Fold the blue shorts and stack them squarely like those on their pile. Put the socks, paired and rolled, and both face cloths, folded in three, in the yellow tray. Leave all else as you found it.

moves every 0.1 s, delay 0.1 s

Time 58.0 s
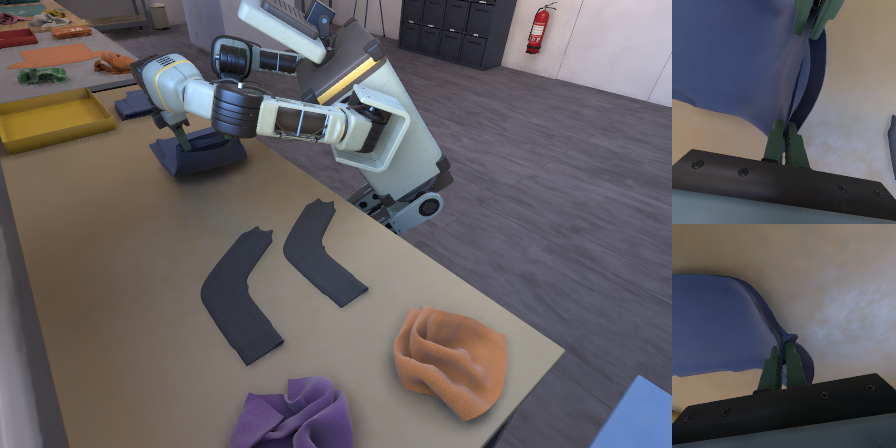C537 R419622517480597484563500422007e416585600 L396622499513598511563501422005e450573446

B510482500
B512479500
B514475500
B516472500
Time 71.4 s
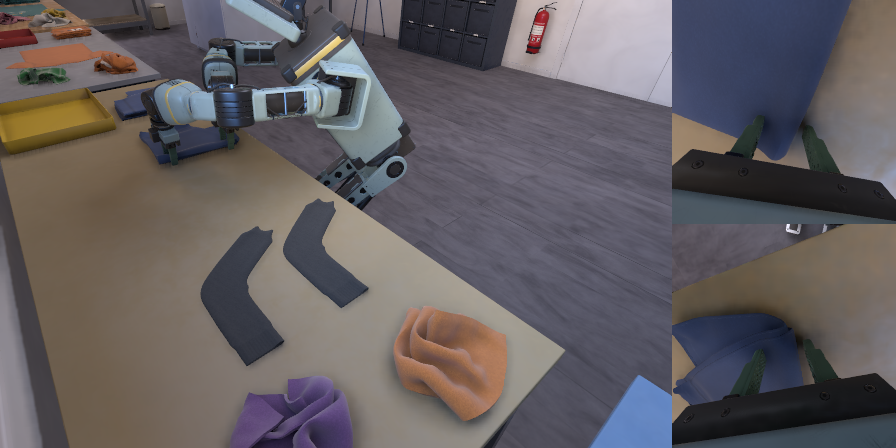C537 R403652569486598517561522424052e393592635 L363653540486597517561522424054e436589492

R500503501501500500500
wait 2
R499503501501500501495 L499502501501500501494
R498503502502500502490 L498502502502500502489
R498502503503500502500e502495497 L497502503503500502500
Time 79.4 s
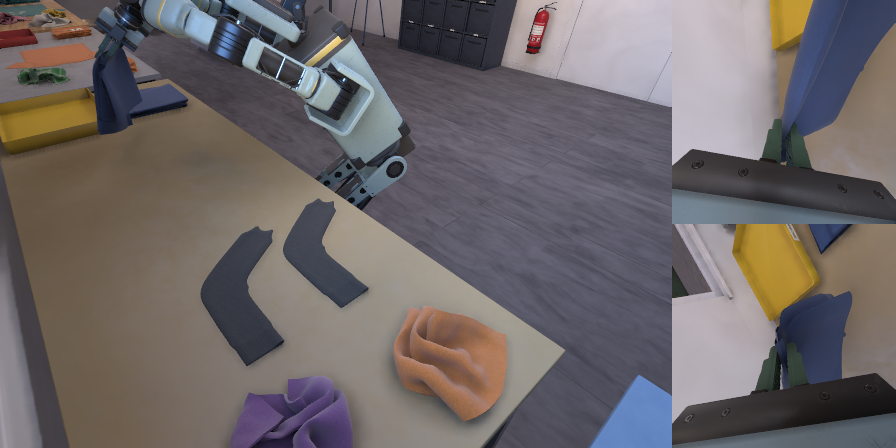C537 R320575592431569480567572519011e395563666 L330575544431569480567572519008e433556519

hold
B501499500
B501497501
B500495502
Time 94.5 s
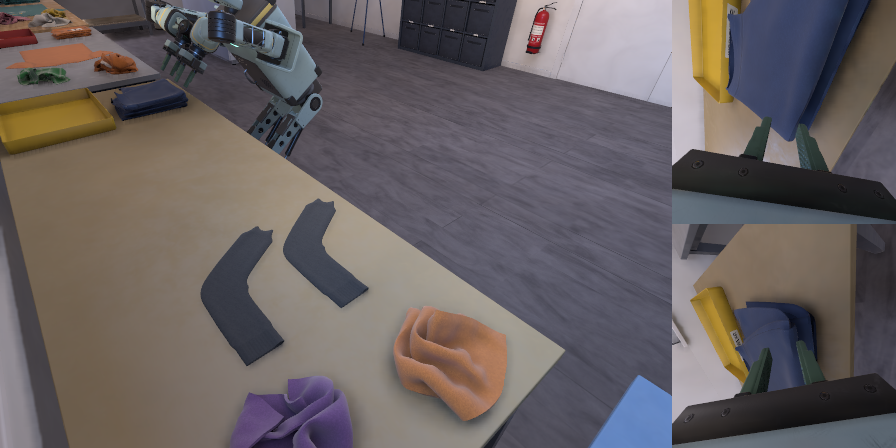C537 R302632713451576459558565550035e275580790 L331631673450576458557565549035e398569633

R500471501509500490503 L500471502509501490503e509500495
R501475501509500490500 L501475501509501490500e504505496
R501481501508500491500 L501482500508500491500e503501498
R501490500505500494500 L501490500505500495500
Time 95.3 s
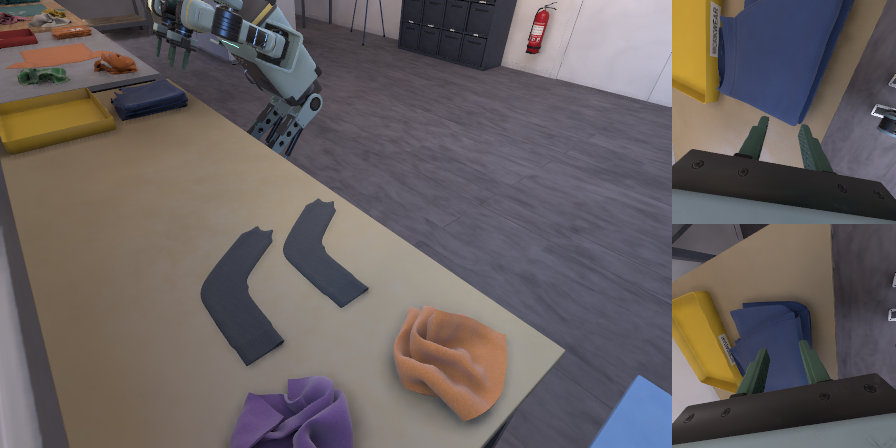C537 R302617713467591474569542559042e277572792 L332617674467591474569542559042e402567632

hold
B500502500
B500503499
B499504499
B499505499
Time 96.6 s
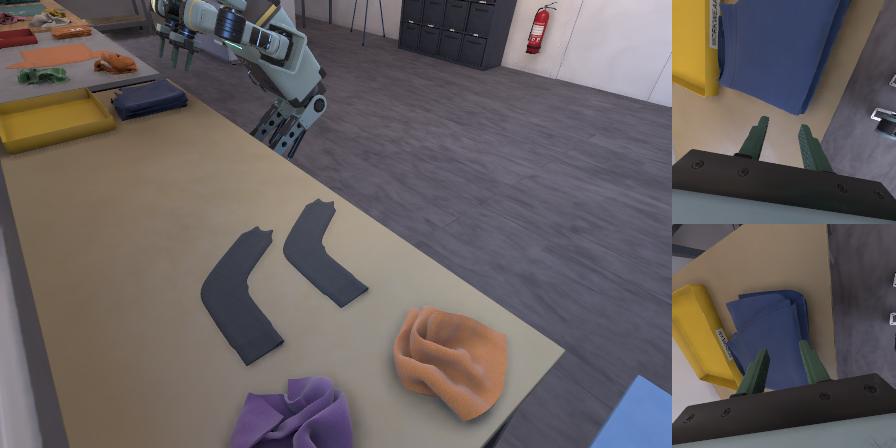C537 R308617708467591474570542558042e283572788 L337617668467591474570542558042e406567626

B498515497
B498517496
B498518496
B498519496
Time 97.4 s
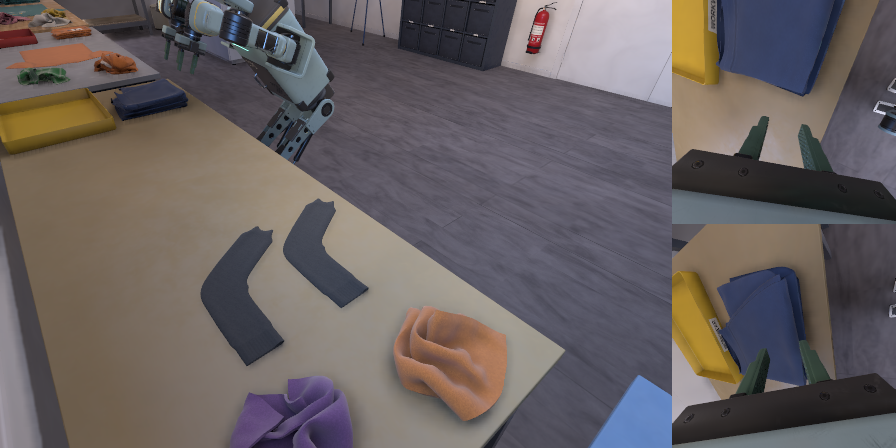C537 R317617700466591475571542557042e295572780 L345617660466591475571542557042e414567615

B497523495
B497524495
B498525495
B497527494
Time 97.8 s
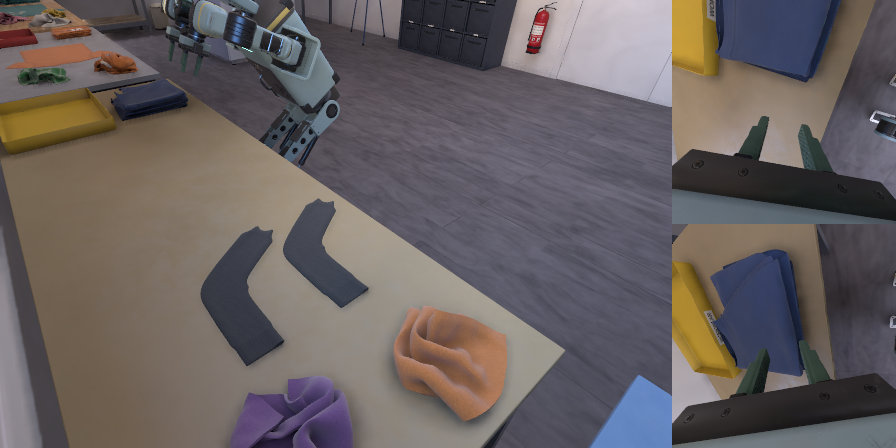C537 R324617694466591476572542555042e302572774 L351617653466591476572542555042e419567608

B497528494
B497528494
B497529494
B497530493
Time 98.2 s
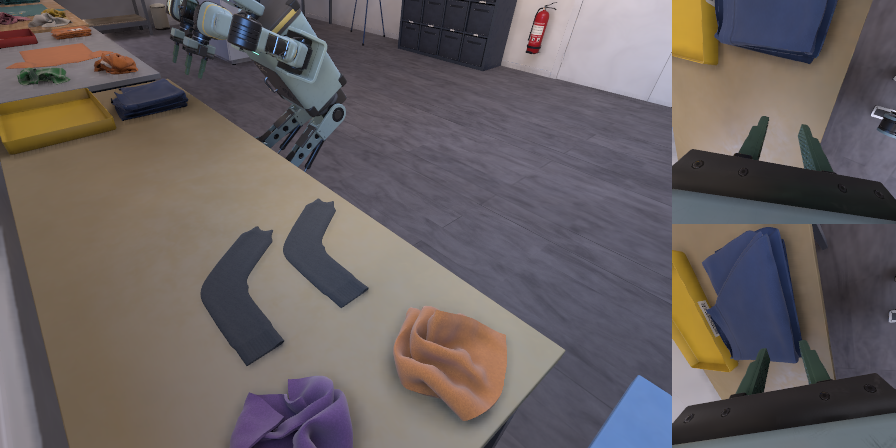C537 R331617687465591476573542554042e311572768 L358617645465591476573542554042e424567599

B497530493
B497531493
B496532493
B496533493
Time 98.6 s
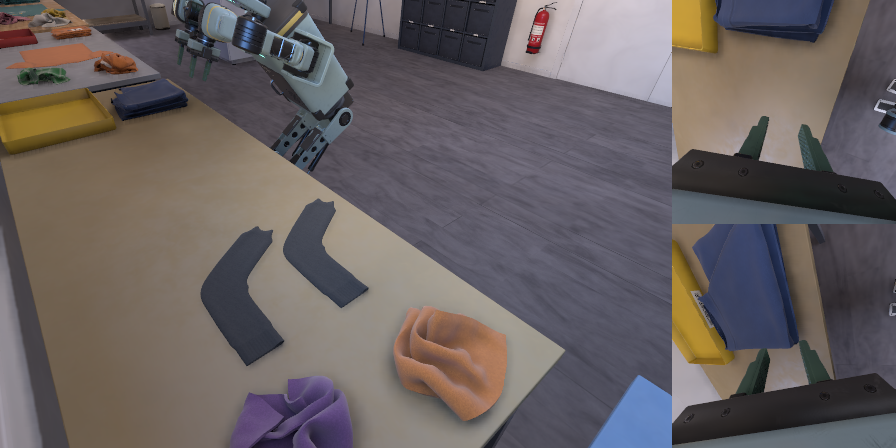C537 R339617679465591477574542553042e320572760 L365617637465591477574542552042e430567589

B497534493
B497534493
B496535492
B496536492
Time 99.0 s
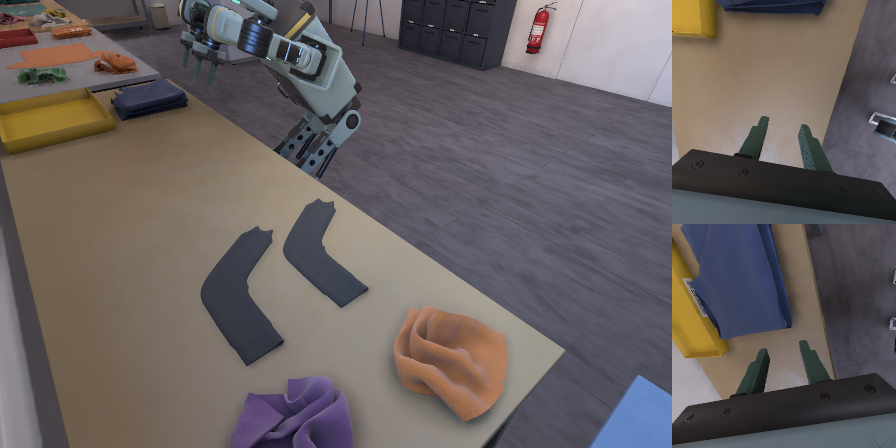C537 R347617671464591478575542551042e330572752 L371617628464591478575542551042e437567578

L501500500 B496536492
B496536492
B496537492
B496538492
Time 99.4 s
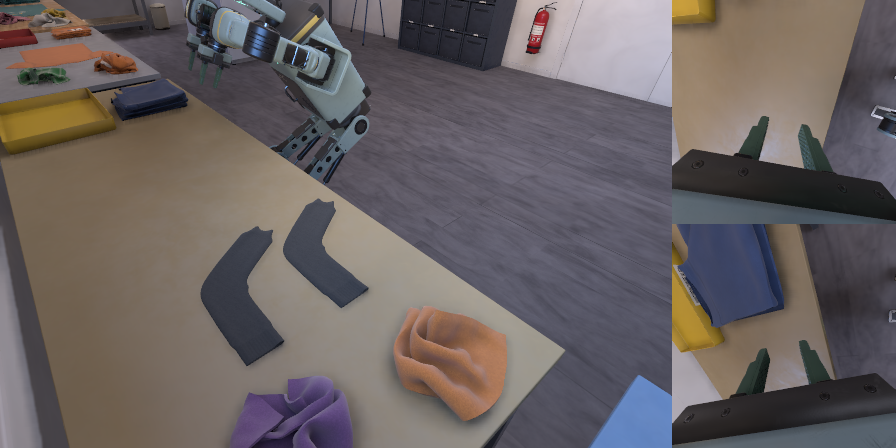C537 R357617660464591479576542549042e341572742 L380617616464591479576542549042e443567567

B496538492
B496538491
B496539491
B496540491
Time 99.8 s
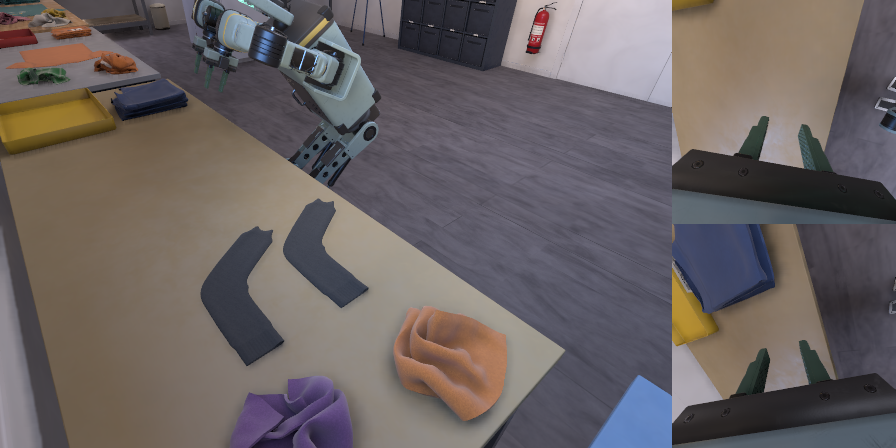C537 R366617649463591480578542547042e353572732 L388617605463591480578542547042e450567554

B496539492
B496540492
B496540491
B496540491
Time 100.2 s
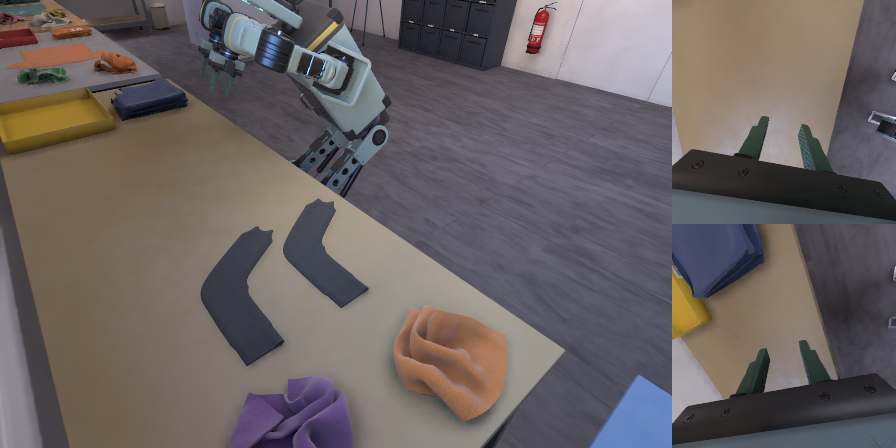C537 R374617639463591481579542545042e364572721 L395617595463591480579542545042e457567540

B496541491
B496541491
B496541491
B495541491
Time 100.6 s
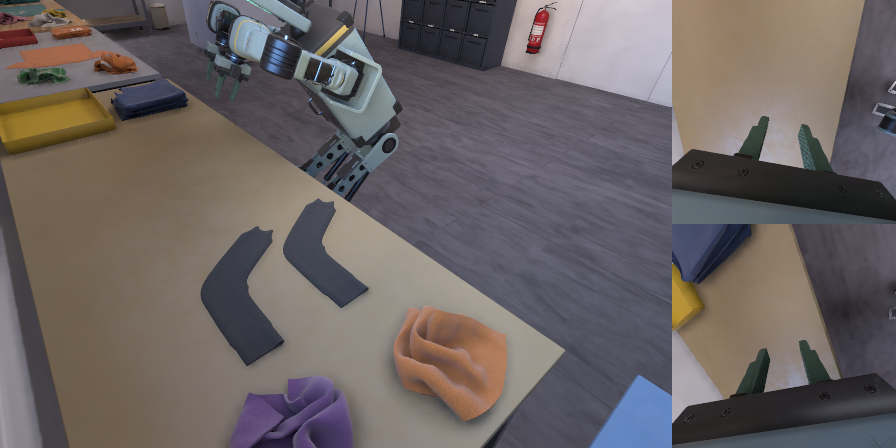C537 R384617626462591482580542543042e375572709 L404617581462591482580542543042e463567526

B495542491
B496542491
B496541491
B496541491
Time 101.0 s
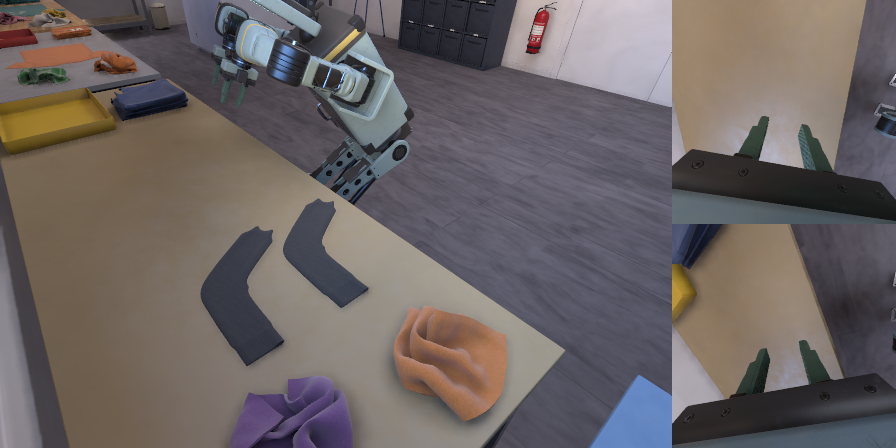C537 R393617613462591483581542541042e387572697 L412617568462591483581542541042e469567512

B496541491
B496541491
B495541491
B495541491
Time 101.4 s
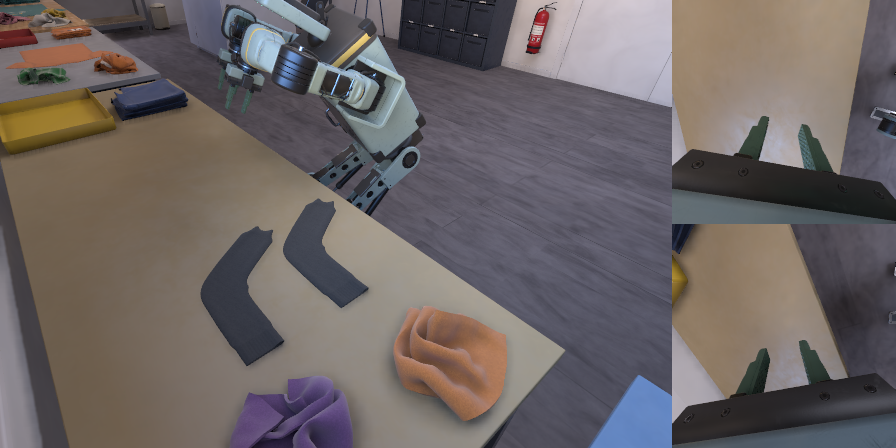C537 R401617602461591484582542539042e397572685 L418617556461591484582542539042e475567497

B496541491
B496541491
B496540491
B496540491
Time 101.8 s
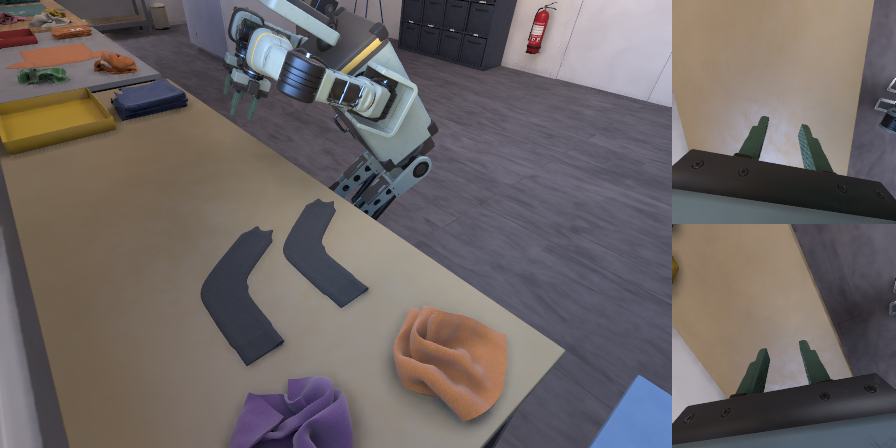C537 R410617588461591485583542536042e408572672 L426617542461591485583542536042e480567483

B496540492
B496539492
B496539491
B496539491
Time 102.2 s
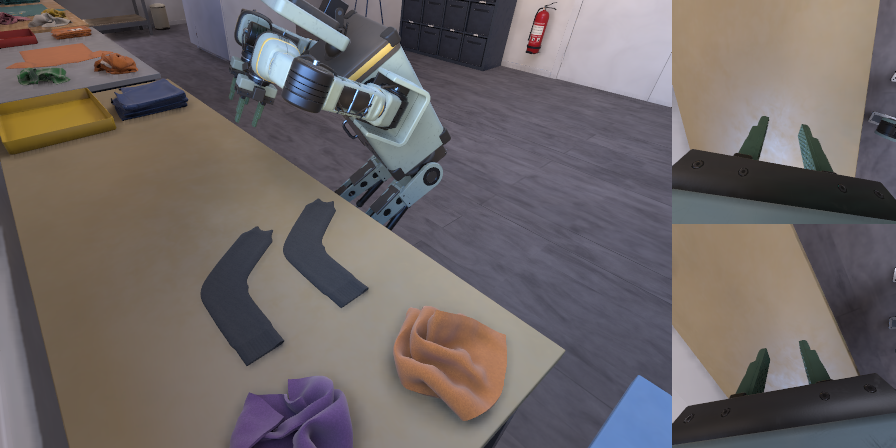C537 R417617576460591486584542534042e418572660 L432617529460591486584542534042e485567468

B496539492
B496538492
B496537492
B496537492
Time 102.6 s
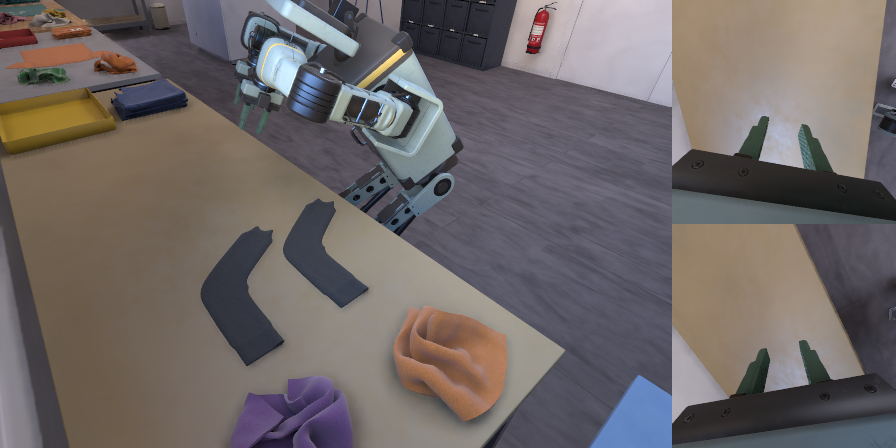C537 R424617563460591487585542532042e427572648 L438617516460591487585542532042e489567454

B496536492
B496536492
B496535492
B497534492
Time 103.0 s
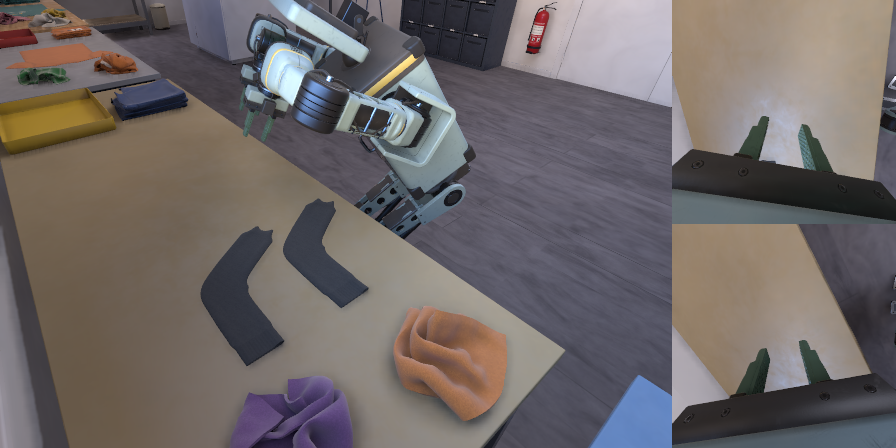C537 R430617553460591488586542530042e435572636 L443617506460591488586542530042e493567441

B497534493
B496533493
B496532493
B497532493
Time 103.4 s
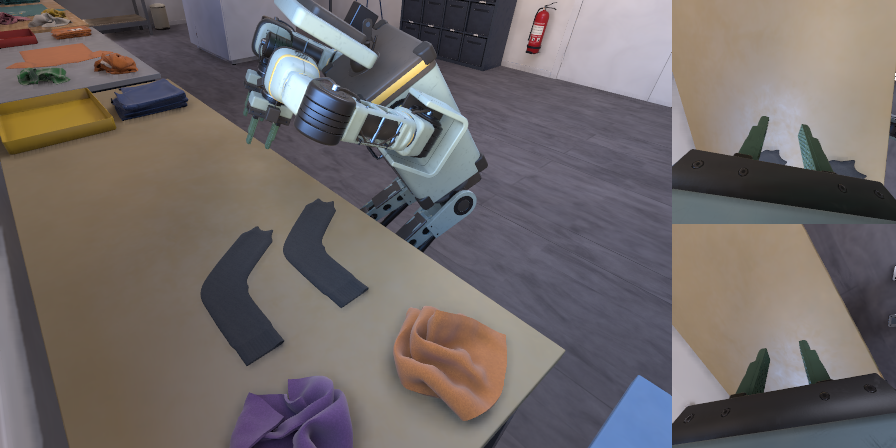C537 R436617541460591489586542528042e443572625 L448617493459591489586542528042e496567428

B497531493
B497530493
B497529494
B497528494
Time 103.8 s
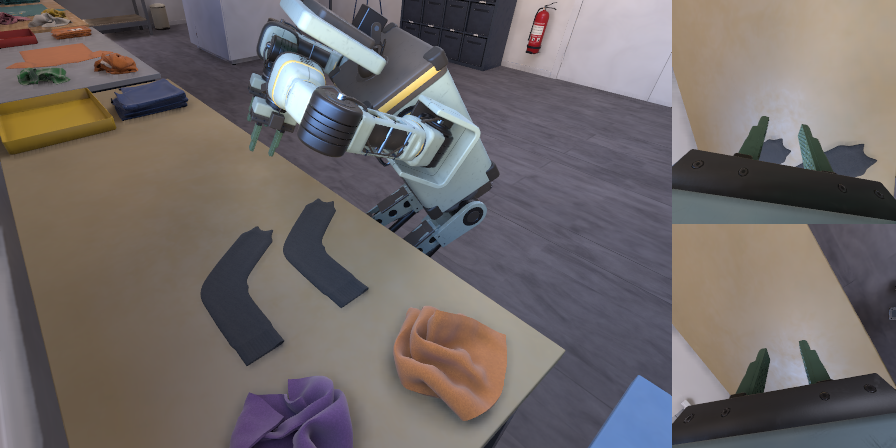C537 R441617532459591490587542526042e450572614 L451617484459591490587542526042e499567417

B497528494
B497527494
B497526494
B497525495
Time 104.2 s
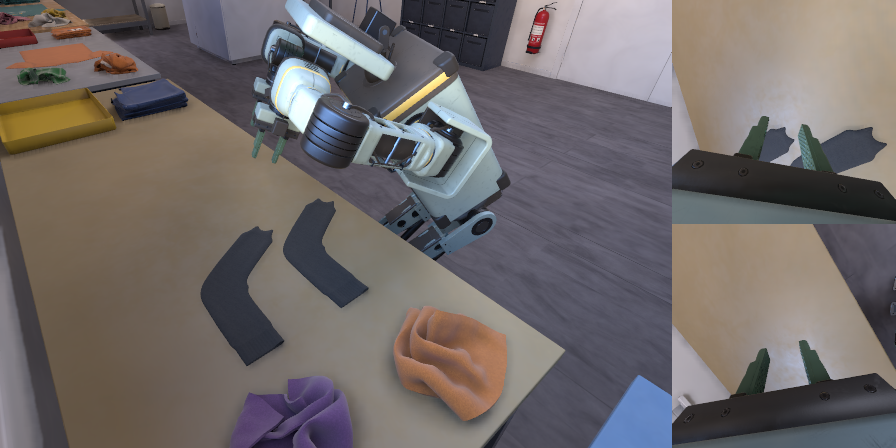C537 R445617522459591490587542524042e456572605 L455617473459591490587542524042e501567407

B497524495
B498523495
B498521495
B498520496
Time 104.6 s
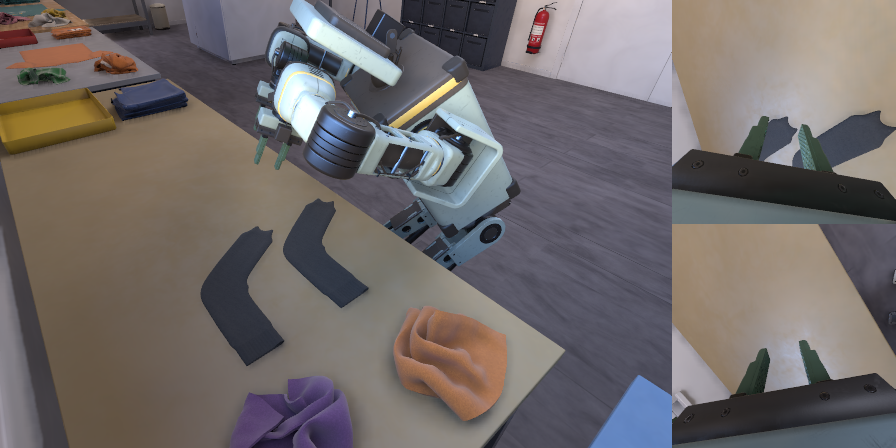C537 R449617514459591491588542523042e460572596 L458617465459591491588542523042e503567398

B498520496
B498519496
B498518496
B498517496
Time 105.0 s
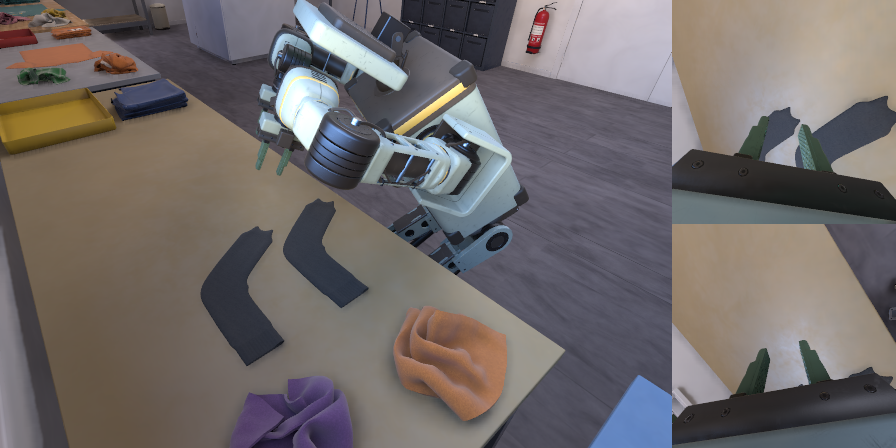C537 R452617507459591492588542522042e464572589 L460617458459591492588542522042e504567390

B498516496
B498515497
B499514497
B499512497
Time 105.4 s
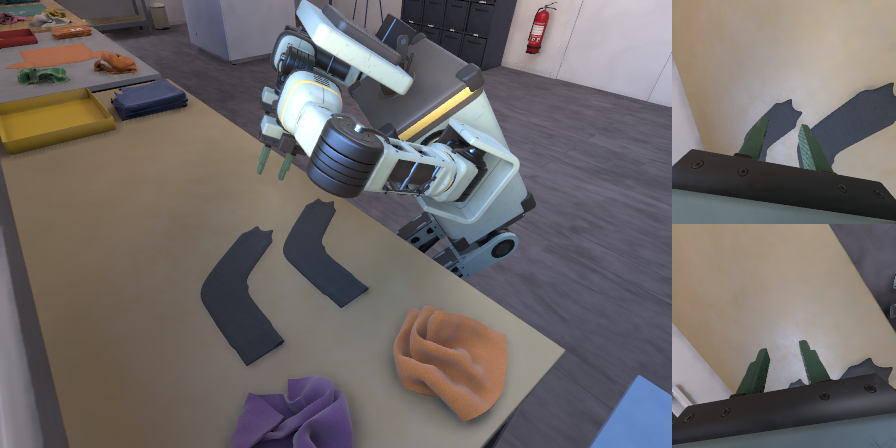C537 R454617502459591492588542521042e468572584 L462617453459591492588542521042e505567384

B499511497
B499510498
B499509498
B499508499
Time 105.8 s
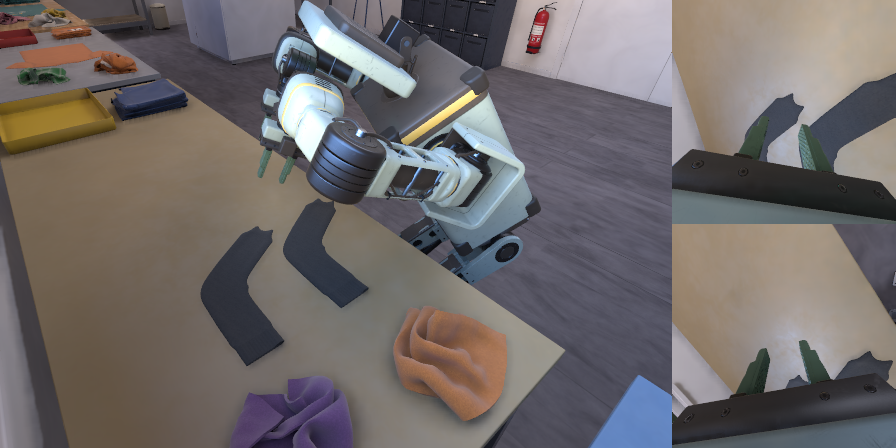C537 R455617498459591492588542520042e470572580 L463617449459591492588542520042e505567380

B499507499
B499505499
B499504499
B500503499
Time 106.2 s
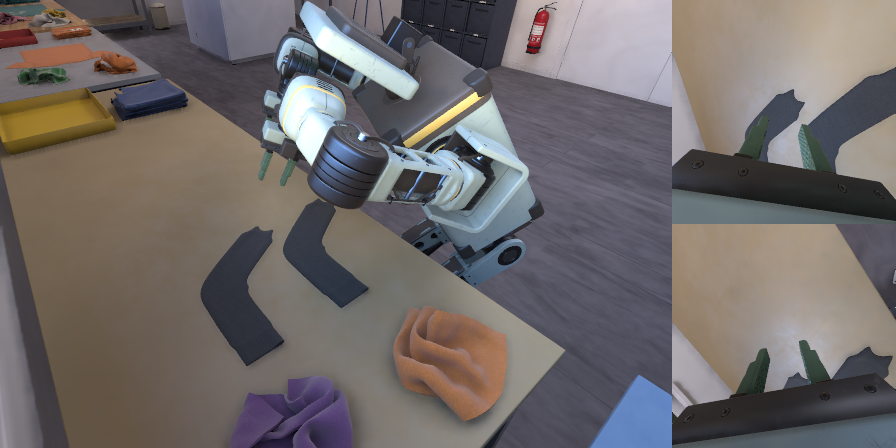C537 R456617496459591493589542520042e471572577 L464617447459591492589542520042e506567377

B500502499
hold
hold
R502501499501496499500 L503501497502493499500
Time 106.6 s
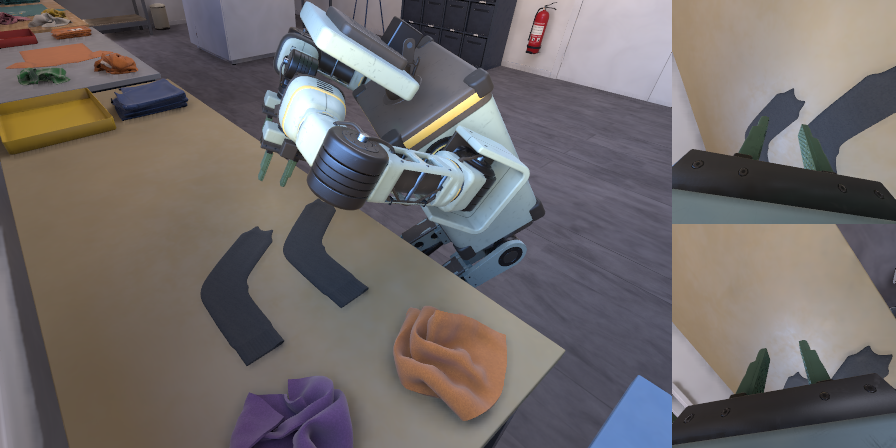C537 R456617495459591493589542520042e471572577 L464617447459591493589542520042e506567376

R504503497502493498500 L505503493503486499500
R506504496503492497500 L507504490504484499500
R507504495503491497500 L508504489504484498500
R508505495502491497500 L510505488504484498500
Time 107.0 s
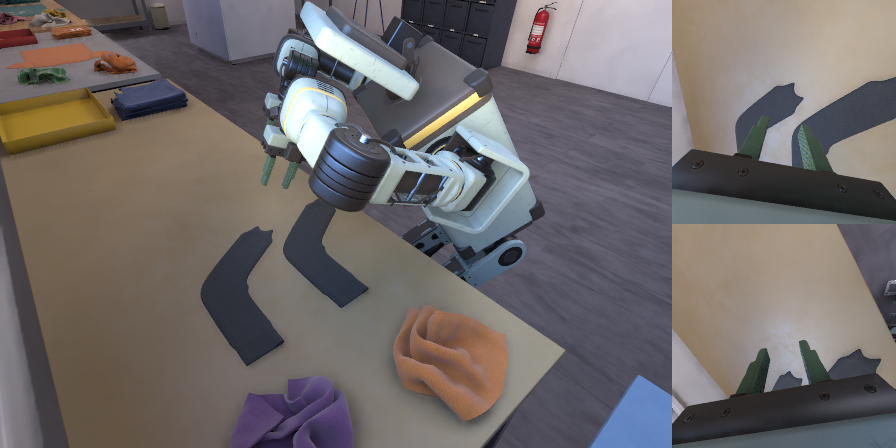C537 R458618494463592492587538530042e471573576 L466618444462592489584539538042e506567376

R508505495502491497500 L510505487504483498500
R509506495503492497500 L511505486503483499500
R510506494503492497500 L512506485503484499500
R510506493502491497500 L512506484504484498500e510501488
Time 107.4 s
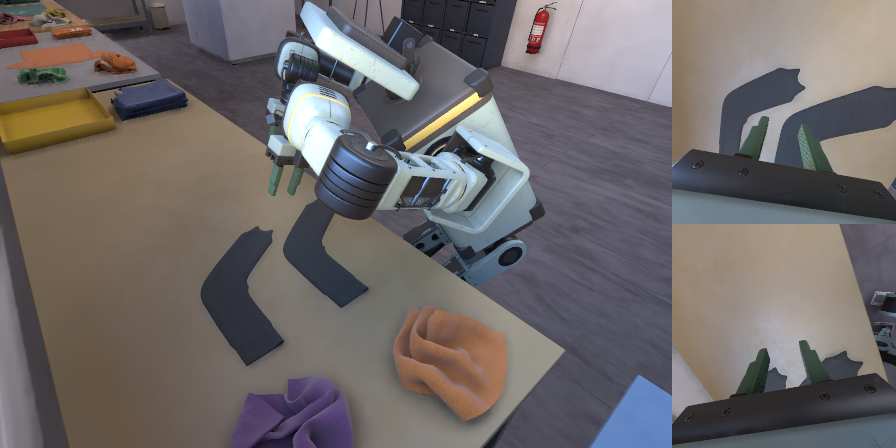C537 R462620492468594491584533543042e470574574 L471620438467593485572535560042e509568372

R510506493502491497497 L512507483504484498497
R511507493502492497500 L513507483504484498500
R512508493502492497500 L514507482504484498500
R512508493503491497500 L514507482504484498500
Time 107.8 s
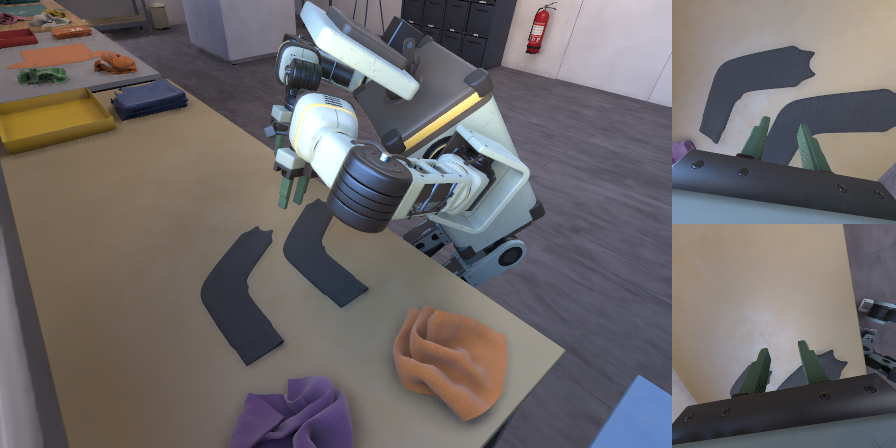C537 R467623489473596490579528554039e468576571 L476623430474595484556528578039e513570366

R512507493503491497500 L515508482504484498500
R512507492502492497500 L515508481503484499500
R512508492502491497500 L515507481503484499500
R512508492502491497500e498499490 L515507482504484498500
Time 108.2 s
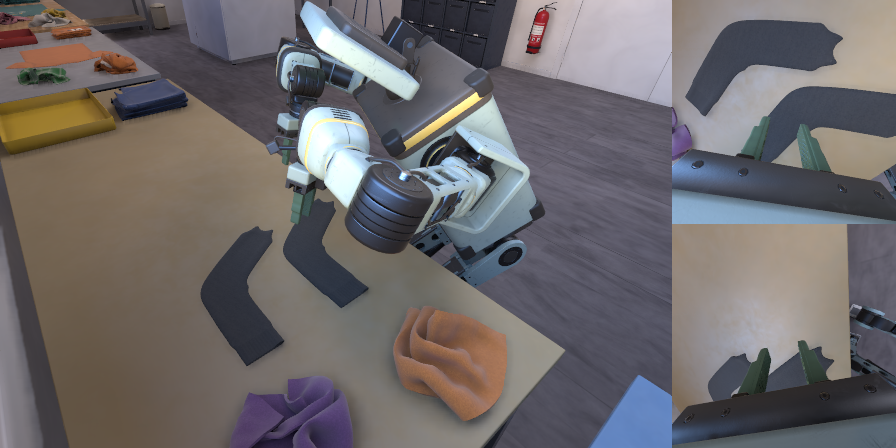C537 R472627486479597490572522565039e467577567 L483626422479596484535523591039e520573360

R512507492503492498500e497499490 L515508482504484498500
R512507493503492498500e497502489 L514508481504484498500e520506486
R512508493502491497500 L514507481504484498500
R512507493502491497500 L514507483504484498500
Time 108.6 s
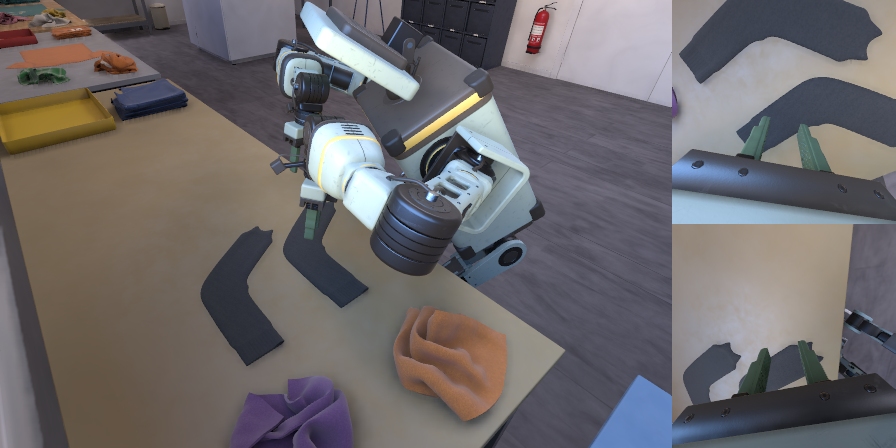C537 R478630483484598492564517575039e465577562 L489630414486598486512516598039e528576353

R512507493503491497500 L514508483504484498500
R511507493503492497500 L513507483504484498500
R510507493502492497500 L513506484503484498500
R510506494502491497500 L513506485503484499500
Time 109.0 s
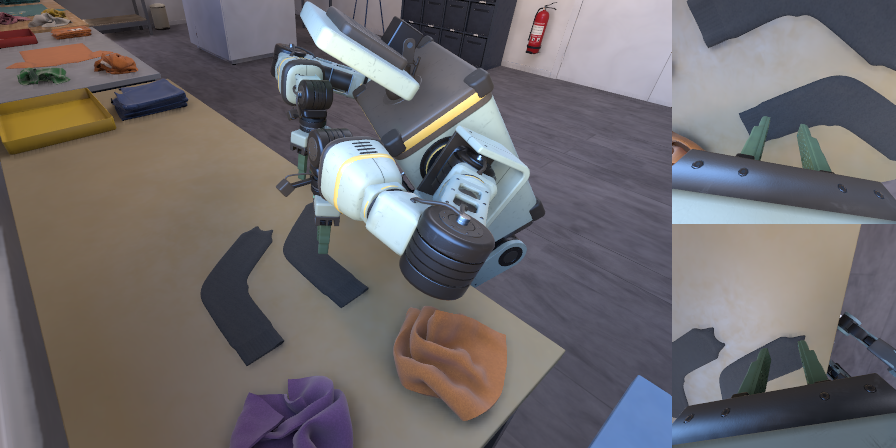C537 R483633480489599494554511583039e464579557 L495633407492599489488510599039e538581347

R510506495502491497497 L512506486504483499497
R509505495503492497500 L511505487504483498500
R508505495503492497500 L510505488504484498500
R508505496502491497500 L509505489504484498500
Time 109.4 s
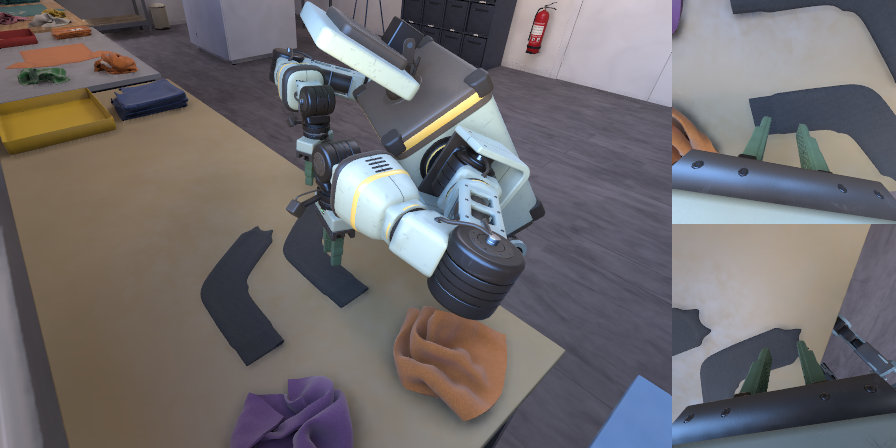C537 R487635477494600496543506590036e463581553 L501635401496600493464505593036e547586343

R507504497502491497500 L508504490504484498500
R506503497502492497500 L507503492503484498500
R505503497502492498500 L506503493503485499500
R503502499502495499500 L503502496502491499500
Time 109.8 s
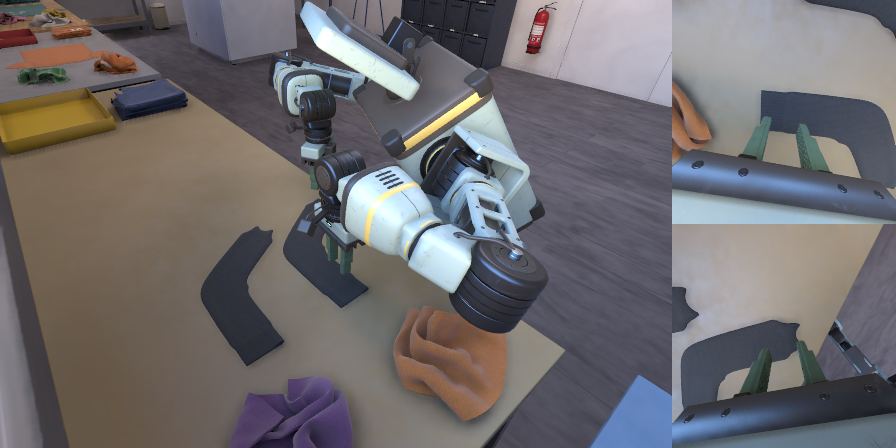C537 R490637476499600499533502595036e462583549 L504637397499600498445501583036e554590341

hold
R500500500 L500500501500500500500
hold
R500501499
